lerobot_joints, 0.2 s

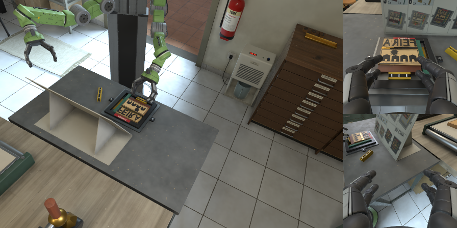R joints 50 -27 92 46 92 -118 63, 505 -396 138, 69 40 -60, 51 -86 0, 104, tips 18 -60 147, 18 60 147, -18 59 147, -18 -60 147. L joints 2 -26 79 52 49 -69 72, 644 108 63, 70 -41 -59, -50 -86 0, 74, tips 18 45 147, 18 -45 147, -18 -54 146, -18 46 147. Torso joints 669. Base. Camera 1597 84 1007, -66 14 -74, 6 99 14
{"right_j1.pos": 50.1, "right_j2.pos": -26.6, "right_j3.pos": 92.4, "right_j4.pos": 46.1, "right_j5.pos": 92.0, "right_j6.pos": -117.6, "right_j7.pos": 62.5, "right_grip.pos": 82, "right_thumb_x.pos": 18.4, "right_thumb_y.pos": -59.9, "right_thumb_z.pos": 146.8, "right_index_x.pos": 18.4, "right_index_y.pos": 59.7, "right_index_z.pos": 147.0, "right_middle_x.pos": -18.4, "right_middle_y.pos": 59.4, "right_middle_z.pos": 147.0, "right_ring_x.pos": -18.4, "right_ring_y.pos": -60.0, "right_ring_z.pos": 146.8, "left_j1.pos": 1.9, "left_j2.pos": -25.8, "left_j3.pos": 78.5, "left_j4.pos": 51.7, "left_j5.pos": 49.2, "left_j6.pos": -68.9, "left_j7.pos": 71.8, "left_grip.pos": 59, "left_thumb_x.pos": 18.4, "left_thumb_y.pos": 45.0, "left_thumb_z.pos": 146.8, "left_index_x.pos": 18.4, "left_index_y.pos": -45.2, "left_index_z.pos": 146.7, "left_middle_x.pos": -18.4, "left_middle_y.pos": -54.0, "left_middle_z.pos": 146.2, "left_ring_x.pos": -18.4, "left_ring_y.pos": 45.9, "left_ring_z.pos": 146.8, "t1.pos": 669.0, "forward.pos": 0.0, "left.pos": 0.0, "turn_left.pos": 0.0}

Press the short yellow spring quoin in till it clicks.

{"right_j1.pos": 50.1, "right_j2.pos": -26.6, "right_j3.pos": 92.4, "right_j4.pos": 46.0, "right_j5.pos": 92.0, "right_j6.pos": -117.6, "right_j7.pos": 62.5, "right_grip.pos": 82, "right_thumb_x.pos": 18.4, "right_thumb_y.pos": -60.5, "right_thumb_z.pos": 146.7, "right_index_x.pos": 18.4, "right_index_y.pos": 59.5, "right_index_z.pos": 146.8, "right_middle_x.pos": -18.4, "right_middle_y.pos": 59.8, "right_middle_z.pos": 147.0, "right_ring_x.pos": -18.4, "right_ring_y.pos": -60.4, "right_ring_z.pos": 146.8, "left_j1.pos": 3.9, "left_j2.pos": -24.7, "left_j3.pos": 78.3, "left_j4.pos": 51.6, "left_j5.pos": 49.8, "left_j6.pos": -69.9, "left_j7.pos": 69.5, "left_grip.pos": 59, "left_thumb_x.pos": 18.4, "left_thumb_y.pos": 45.1, "left_thumb_z.pos": 146.8, "left_index_x.pos": 18.4, "left_index_y.pos": -45.4, "left_index_z.pos": 146.7, "left_middle_x.pos": -18.4, "left_middle_y.pos": -53.7, "left_middle_z.pos": 146.2, "left_ring_x.pos": -18.4, "left_ring_y.pos": 45.1, "left_ring_z.pos": 146.9, "t1.pos": 669.0, "forward.pos": -0.1, "left.pos": 0.0, "turn_left.pos": 0.0}
